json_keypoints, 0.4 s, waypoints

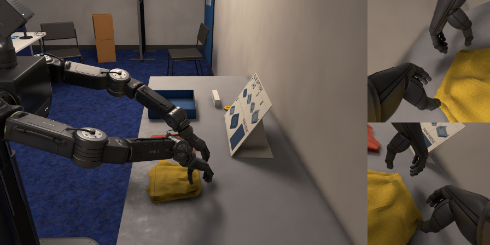R 696 -87 64, 0 0 -100, 91 42 0, 44, tips 13 11 105, 18 68 105, 3 67 105, -10 68 102, -23 69 92. L 697 37 63, 0 0 -100, -91 42 0, 45, tips 13 -11 105, 17 -68 105, 3 -68 106, -11 -68 102, -23 -70 92. Base. Camera 608 -1049 808, 3 89 -46, 100 -3 1
{"right": {"points": [695.9, -86.6, 183.9, 667.2, -100.1, 63.8, 725.4, -73.3, 64.0], "thumb": [12.5, 10.9, 104.5], "index": [17.7, 67.7, 104.8], "middle": [3.3, 67.5, 105.4], "ring": [-10.4, 68.0, 102.1], "little": [-22.8, 69.4, 91.9]}, "left": {"points": [697.0, 36.8, 183.0, 668.0, 50.4, 63.0, 726.7, 23.2, 63.1], "thumb": [12.7, -10.6, 104.7], "index": [17.5, -67.6, 105.4], "middle": [3.4, -68.1, 105.5], "ring": [-10.5, -68.2, 101.9], "little": [-23.4, -70.0, 92.0]}, "base": [0.0, 0.0, 0.000]}

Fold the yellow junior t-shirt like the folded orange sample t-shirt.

{"right": {"points": [670.8, -92.0, 212.4, 640.6, -105.1, 92.6, 700.8, -82.1, 92.2], "thumb": [12.4, 11.1, 104.5], "index": [17.7, 68.5, 105.2], "middle": [3.3, 67.3, 105.4], "ring": [-10.3, 67.6, 102.0]}, "left": {"points": [694.6, 45.5, 211.2, 665.4, 59.4, 91.2, 724.1, 31.6, 91.3], "thumb": [12.8, -9.9, 104.6], "index": [17.6, -67.9, 105.6], "ring": [-10.5, -68.2, 101.8]}, "base": [-0.1, -0.1, 0.000]}
